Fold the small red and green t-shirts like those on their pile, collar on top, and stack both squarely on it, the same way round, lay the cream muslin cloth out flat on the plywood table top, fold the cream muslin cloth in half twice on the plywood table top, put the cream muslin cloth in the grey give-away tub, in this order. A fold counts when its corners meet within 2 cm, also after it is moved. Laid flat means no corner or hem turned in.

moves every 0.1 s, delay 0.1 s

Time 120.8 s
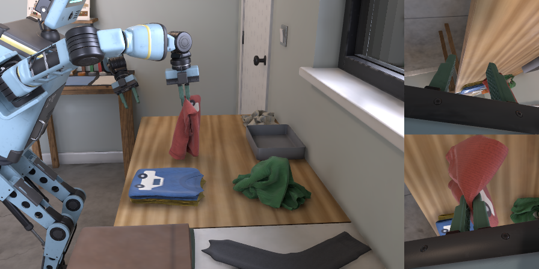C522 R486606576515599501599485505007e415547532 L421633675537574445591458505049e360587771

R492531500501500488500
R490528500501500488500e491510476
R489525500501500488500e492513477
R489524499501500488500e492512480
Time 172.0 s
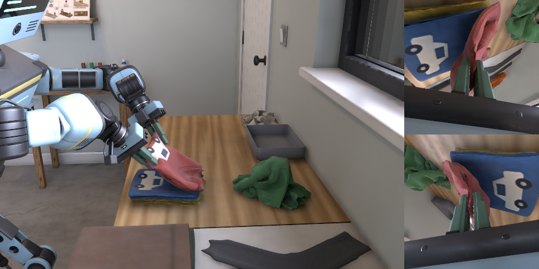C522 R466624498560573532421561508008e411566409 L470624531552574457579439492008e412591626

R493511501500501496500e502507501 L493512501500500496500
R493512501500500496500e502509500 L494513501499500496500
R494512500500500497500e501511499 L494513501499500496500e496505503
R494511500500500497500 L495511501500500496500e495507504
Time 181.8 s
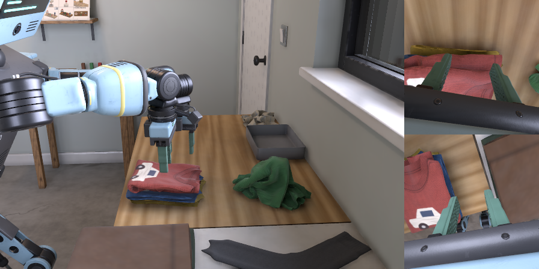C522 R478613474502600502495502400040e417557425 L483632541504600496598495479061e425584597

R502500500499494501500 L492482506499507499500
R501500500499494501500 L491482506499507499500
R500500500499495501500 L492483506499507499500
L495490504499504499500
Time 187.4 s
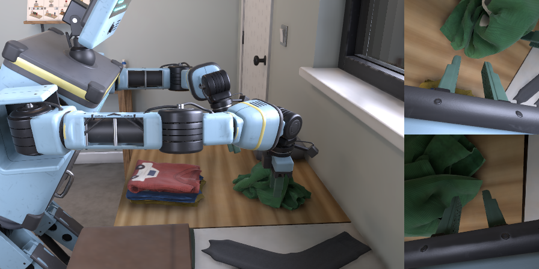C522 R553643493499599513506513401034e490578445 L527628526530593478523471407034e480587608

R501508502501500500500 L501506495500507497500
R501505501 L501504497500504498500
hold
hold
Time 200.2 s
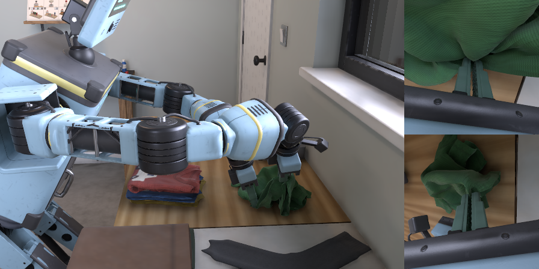C522 R555626483509588546512545411003e483576421 L540654495531595497504495400005e481593560

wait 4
L500503500
hold
hold
L500504500
hold
hold
L500503500
hold
L500504500
hold
hold
L500503500
hold
L500504500
hold
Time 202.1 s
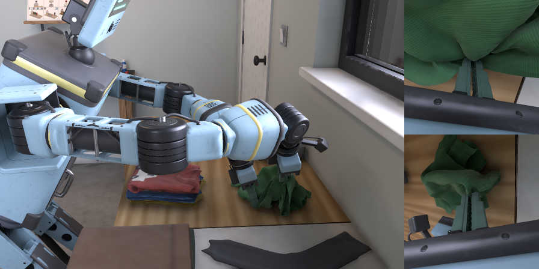C522 R555626483509588546512545411003e483576421 L540654495531595497504495400005e481593560

hold
hold
L500503500
hold
hold
L500504500
hold
hold
L500503500
hold
L500504500
hold
hold
L500503500
hold
L500504500
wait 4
L500503500
hold
hold
L500504500
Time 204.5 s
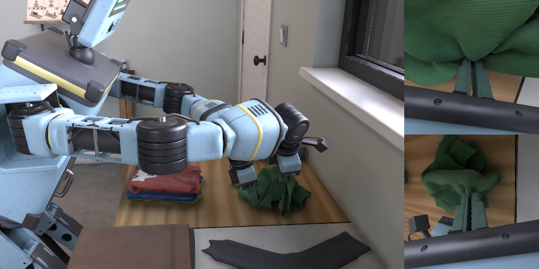C522 R555626483509588546512545411003e483576421 L540654495531595497504495400005e481593560

hold
hold
L500503500
hold
L500504500
hold
hold
L500503500
hold
L500504500
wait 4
L498496501499500501500
L496488503498500501500
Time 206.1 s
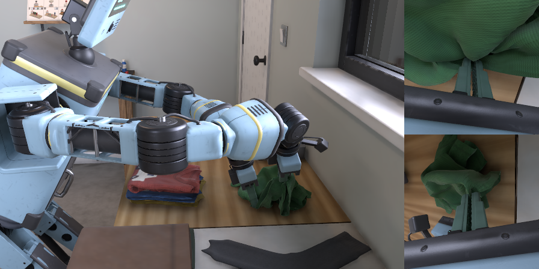C522 R555626483509588546512545411003e483576421 L540654495531595497504495400005e481593561

L495481505498501501500
L494477505498501501500
L493476507497501502500
L493477509497501502500
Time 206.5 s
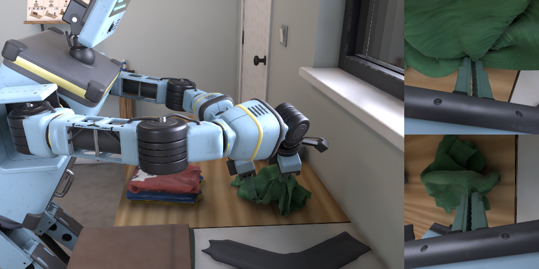C522 R555626483509588546512545411003e483576421 L537646496529595493504492400005e483589568

L493478511497501502500
L493478513497501502500
L494478516497500502500
L494480518497500502500
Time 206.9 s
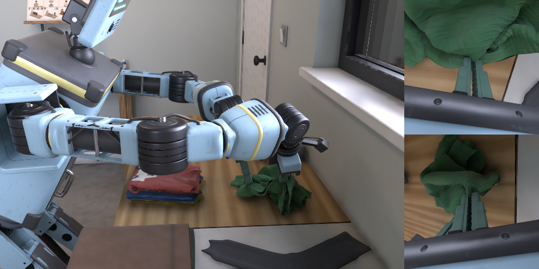C522 R555626483509588546512545411003e483576421 L534636502527596488503487401005e485585578

L495482520497501502500
L495483521497501502500
L495485522497501502500
L496488521497501502500
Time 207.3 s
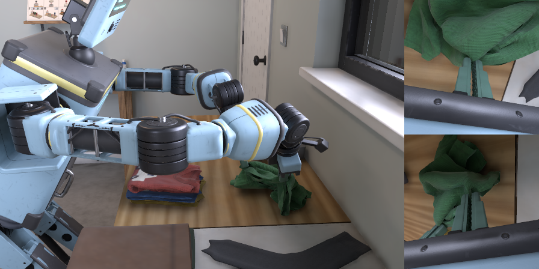C522 R555626483509588546512545411003e483576421 L532628510524596484502483402005e484583589

L497490520498501502500
L497492517498500502500
L498496511499500501500
L499499504500500500495
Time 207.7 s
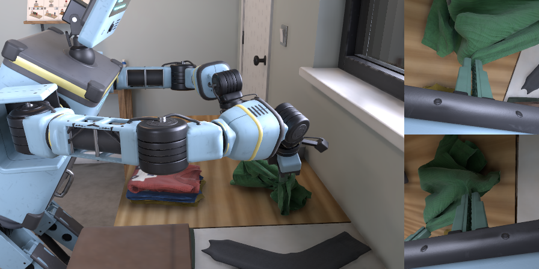C522 R555626483509588546512545411003e483576421 L531624518522596480502479402004e483582597

hold
hold
hold
hold
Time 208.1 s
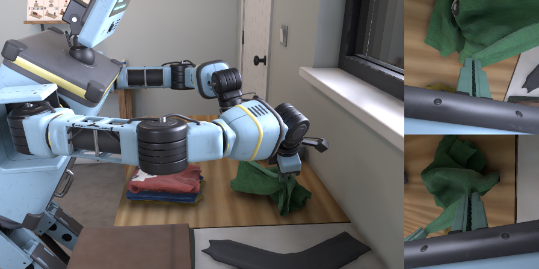C522 R555626483509588546512545411003e483576421 L531624519522596480502479402002e483582597

hold
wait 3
R496501499 L499500500499500500500
R491503499
R488504500499500500500 L498501501498501500500
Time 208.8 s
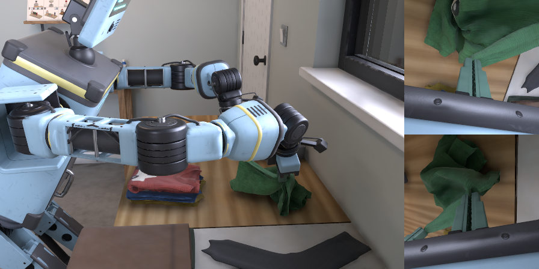C522 R554627483509588546512545411003e482576419 L530624519522595479502478402002e483582597

R488505500 L497501500498501500500
R488506500 L497502501497501500500
R487507500 L496502501
R486509500499500500500 L496503501497500500500
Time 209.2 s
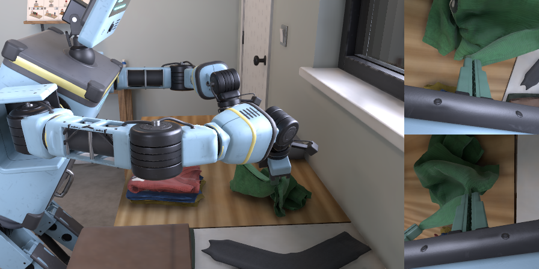C522 R548629483509589545512544411003e480576415 L529625519522595476501475403002e483584600

R486510500 L496503501497500500500
R485512501498500501500 L495504502497501500500
R484514502497500502500 L493505502497501500500
R484516503497500502500 L494506503496501500500
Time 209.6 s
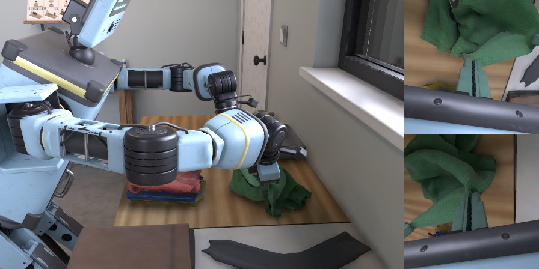C522 R542635483509590542511541409003e478577412 L527627520521593471500471404002e481586604

R485517503496500502500 L494507504496501500500
R486519503496501502500 L493508504497501500500
R487519504496501502500 L493507503497500500500
R488520503496500502500 L493506502497500500500
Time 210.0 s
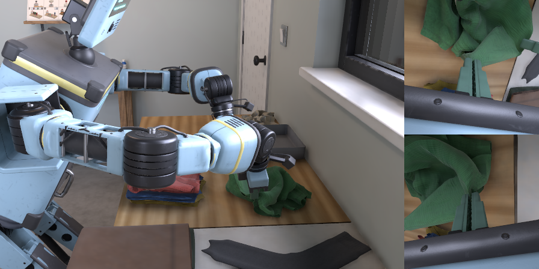C522 R536642485506593537509536407003e478579412 L524630521521592466499466406002e480590608

R490519503495500502510 L494506503
R494513502496500501505 L496505502498501499500
R497506501497500501504 L498503502
R499502499497500500500 L499501502
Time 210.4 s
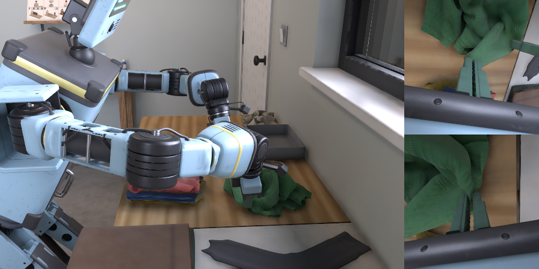C522 R533648486504595531508531405008e479580414 L522632522522591464498463407002e478592611

R500499498497500500521 L499500502
R500498498 L499500502
R500497498498500500500 L500500502
R502495497497501500500 L500500503
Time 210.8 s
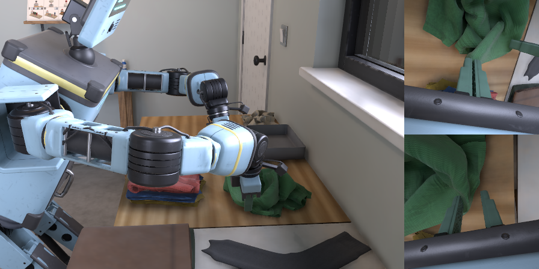C522 R533648485504596528508527404029e479579414 L522632523522591464498463407002e478592612

R503493497496501500503 L499500504
R506491496496500500500 L499500504
R508489495496500500500 L499500504
R510486495496500500500e504490508 L499500505
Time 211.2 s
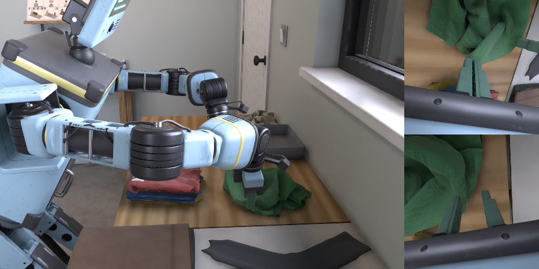C522 R535644483505597522507522403032e480576416 L521632525522591464498463407002e477592614

R511485495496500500500e504488509 L498500505
R512484495496500500500 L498500505
R513483495497500500503 L498499505
R512484495497500501500 L498501505
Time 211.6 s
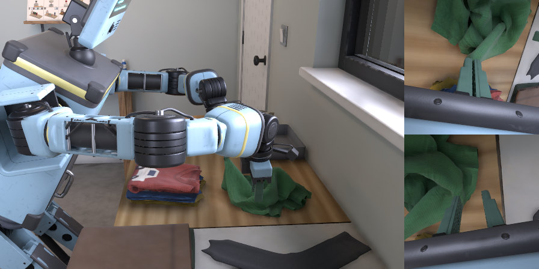C522 R540637481504598517507516402035e482572420 L520632527522591464498463407002e476592616

R511486495497500501500 L499500505
R507491497498500500500 L499500503
hold
hold
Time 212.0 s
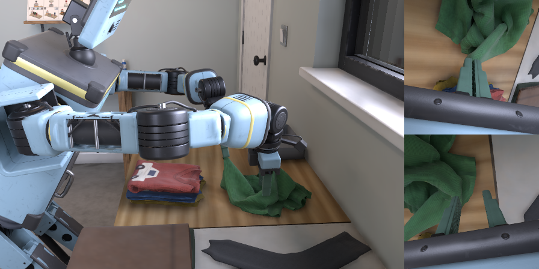C522 R543633479504599514507514401035e483570422 L520632528522591464498463407002e476592617

hold
hold
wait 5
R504505502499500501500
R509509504498500501497
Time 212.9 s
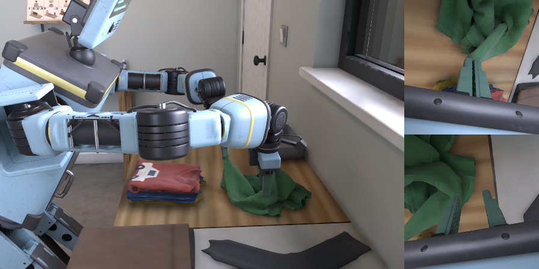C522 R544634479503599513507513401035e483570423 L520632528522591464498463407002e476592617

R512513506497500502500
R513515506497500502496
R511518506496500502500
R510518506496500502500
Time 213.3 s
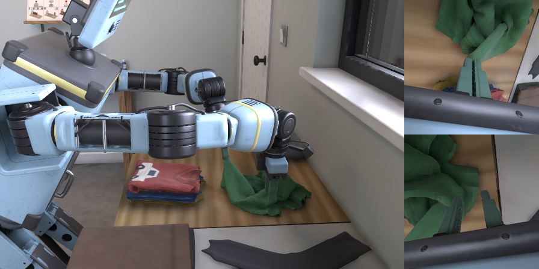C522 R549640482500600509507509401030e487574433 L520632528522591464498463407002e476592617

R508519505497500501500
R506518504497500500500
R504517503
R503514503498500499500
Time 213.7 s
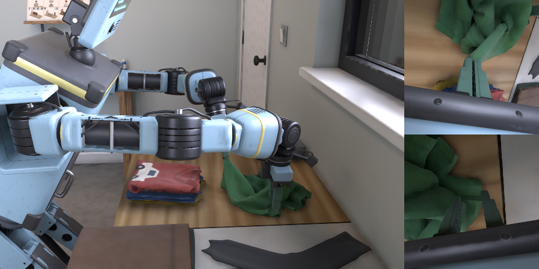C522 R552648484499600505507505400030e489579440 L520632528522591464498463407002e476592617

R502509501
R500503501
hold
hold
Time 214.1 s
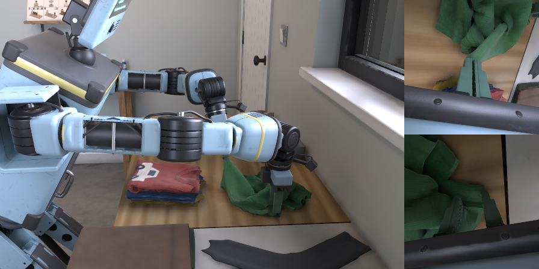C522 R552650484499600503507503400030e489580441 L520632528522591464498463407002e476592617

hold
R500502500
R501505500500501500500
R501508500
R500508500
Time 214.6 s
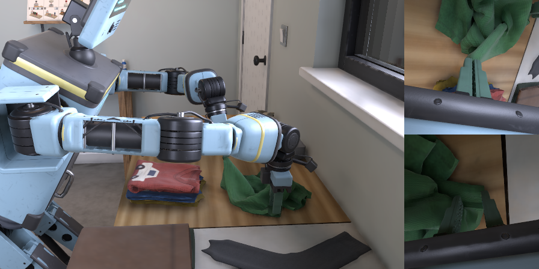C522 R552652484499600503506503400030e489581441 L520632528522591464498463407002e476592617

R500508500
R500506500
R500504500
R500505500
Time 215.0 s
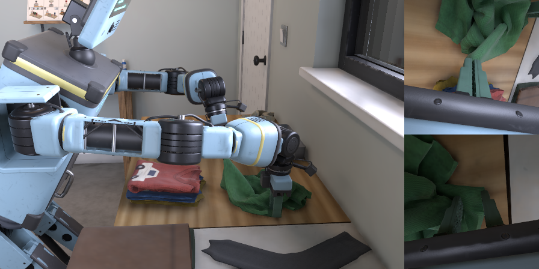C522 R552654484500600503506503400030e489582442 L520632528522591464498463407002e476592617

hold
R500504500
R500504500501500500493
R500503501
R500503502500500500490
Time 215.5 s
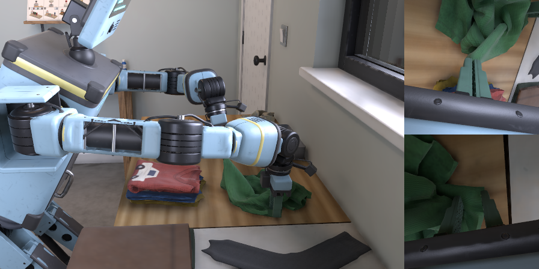C522 R552654484500600504506504400019e489582441 L520632528522591464498463407002e476592617

R499503504
R499503504500500500495
R500503503
R500503503500500500495
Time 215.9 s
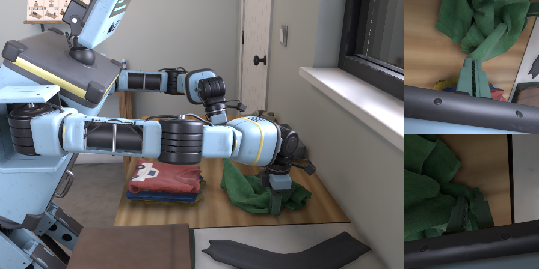C522 R552654485500600503505503400014e489582442 L520632528522591464498463407002e476592617

R499504504
R499503503500500501497
R499503503
R500504503
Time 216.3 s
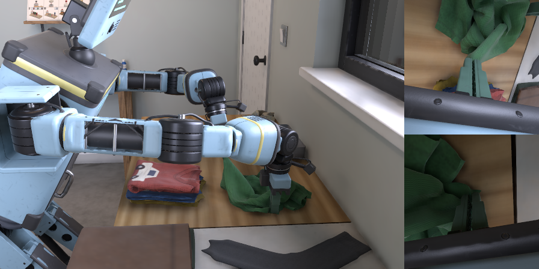C522 R552654486500600503505503400004e490582443 L520632528522591464498463407002e476592617

hold
hold
R499503501
hold
hold
hold
R500504500
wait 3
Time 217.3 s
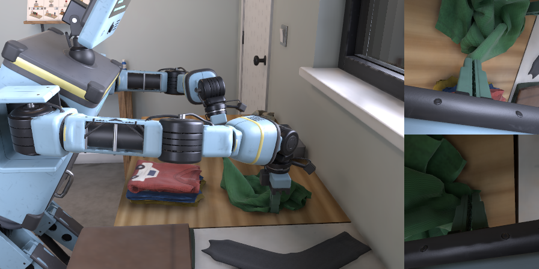C522 R552654487500600503505503400004e490583444 L520632528522591464498463407002e476592617

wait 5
R499503500
hold
hold
R500504500500499500500
hold
hold
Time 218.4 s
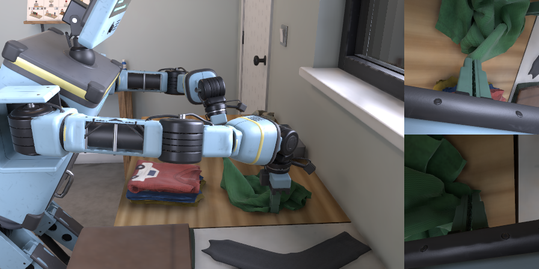C522 R552654487500600503506503400004e490583444 L520632528522591464498463407002e476592617

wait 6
R499503500
hold
R500504500
hold
hold
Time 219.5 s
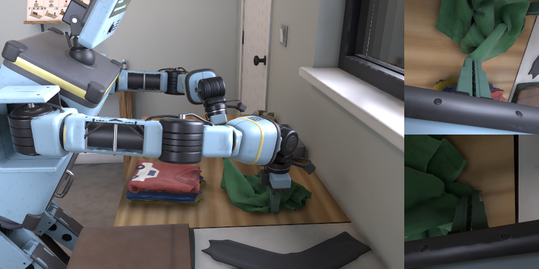C522 R552654487500600503506503400004e490583444 L520632528522591464498463407002e476592617

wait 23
R499497501501503499500 L502499504
R498490501502505498500 L504498508501499500500
R498484501503507497500 L505496511501499499500
R498481501503507497500 L504495511502500499500
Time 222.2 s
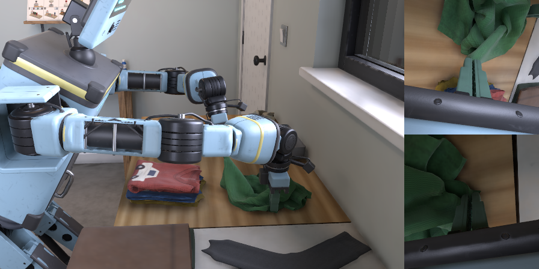C522 R552651487502600505501505400004e489580440 L521631530522591465498464407002e475592619

R498480501504507497500 L504494511502500499500
R497480501504508497500 L505493512
R497479501504509497500 L505492513501500499500
R497478501504509497500 L504491513502499498500
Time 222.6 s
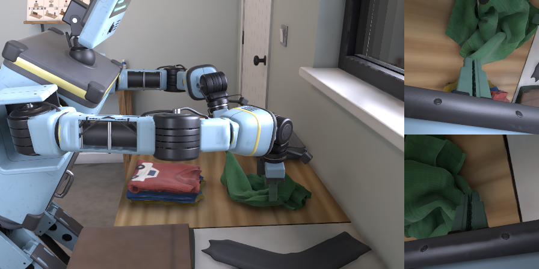C522 R551642488508599510490511401004e487575433 L523628535523591467498466406002e474590621

R497477501504509497500 L504490513502499498500
R496477501504509497500 L505490513502500499500
R496476502504510497500 L505489513502500498500
R496475502504511497500 L505487513502499497500
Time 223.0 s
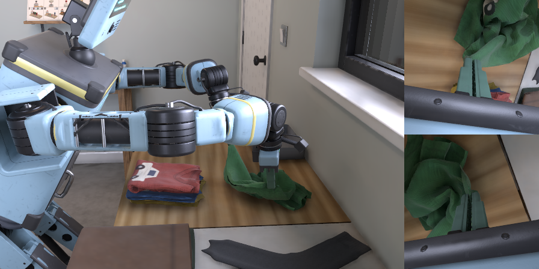C522 R549632488514598515477518404004e485570428 L525624541526592469498469405002e473587624

R495474503505511496500 L505484513502499497500
R494475504506511496500e493484489 L505482514502500496500
R494475506506512497500 L506480514502500495500
R494474507506513497500 L506479514502499496500
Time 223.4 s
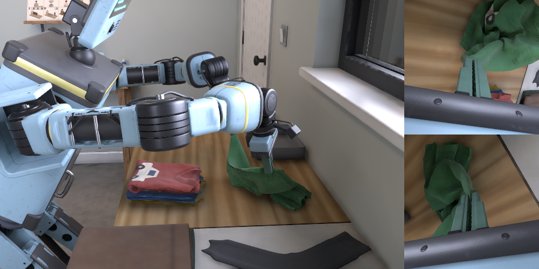C522 R547621490523595519462527411004e482563423 L527617547531591472497472404002e471583627

R493472508506512497500 L506476514502499496500
R493472508506512497500 L505475513502499495500
R493472508506513497500 L504474512503500495500
R494471508506513496500 L503473512503500495500
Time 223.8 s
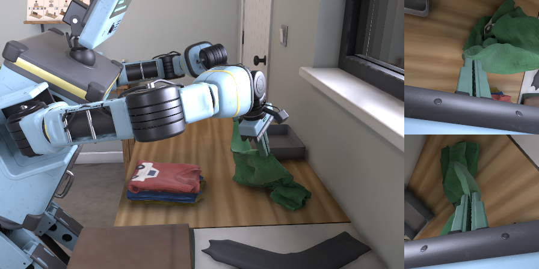C522 R544608494532592523446538425004e479557420 L530605553539589476496476403002e470578629

R494471506506512496500 L503472511502499495500
R495469505506512496500 L502473510501499494500
R495468504506511496500e492483497 L502472509501499494500
R495468504507510496500e491482497 L502471509502500493500
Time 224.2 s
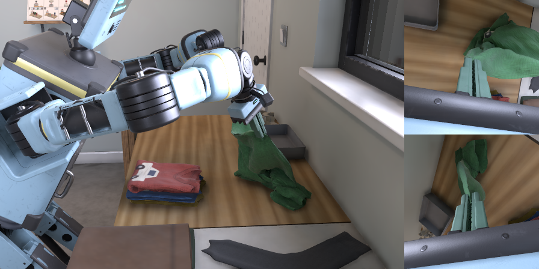C522 R541596496541588524437546437004e476551419 L531595557545586478495478403002e468573631

R496467504507510495500e491484497 L502469509502500493500
R496467504506510495500 L502470508501499493500
R496466504506510495500 L502469507501499493500
R496467503506510496500 L501468507502500493500
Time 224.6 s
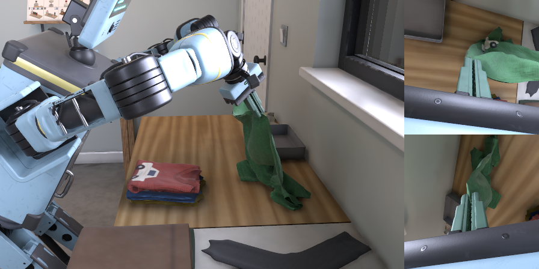C522 R540582498551582525433557452004e472544418 L532581561554582481494481402002e466567632

R497467502506510496500 L501469506502500493500
R498467502506509495500 L502470505501499493500
R498468502506508495500e498496501 L502470505501499493500
R498470502506507496500e499498501 L501470505501500494500
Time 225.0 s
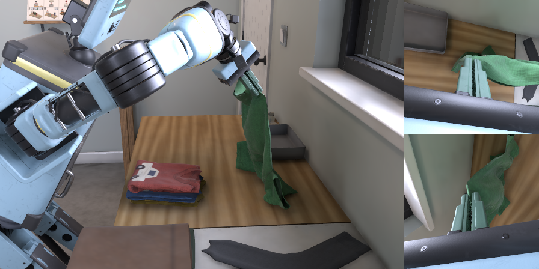C522 R538567499560576525431565468004e470540418 L533568564563576483493483402002e465562632

R499471501505505497500e500498502 L501471504500500495500
R499471501504504497500e501499503 L500472503500500495500
R499472501505504496500e500497503 L500473503500500495500
R499473501505504496500e501498504 L500473504500500495500
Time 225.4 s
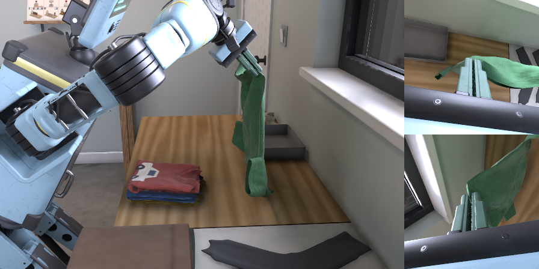C522 R537555499566571526433570478004e470540419 L533555565569571483492485402002e464557631

R499473501504504497500e502499505 L500474503501500495500
R499476501504504497500e501496506 L499475503501500495500
R499476501504504497500e498493505 L499476502500500496500
R499476501504503497500e498493505 L499477502500501496500
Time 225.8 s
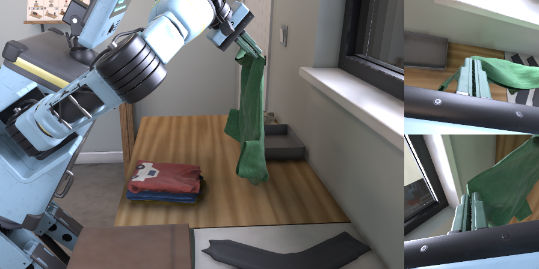C522 R537543500571566526435575487004e470538421 L533544567573566484491486401002e463552630

R500478501503503497500e501497505 L500479502500500496500
R500480500503503497500e503499506 L500479502500500496500
R500482500503503498500e502499506 L499480501501500497500
R500483500503503498500e499496505 L499483501501500497500
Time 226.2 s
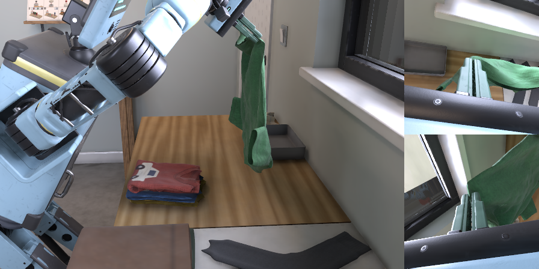C522 R537534500574562526438578493004e470537424 L533535568577562484490486401002e462548629

R500489500 L499489500
R500496500
hold
hold
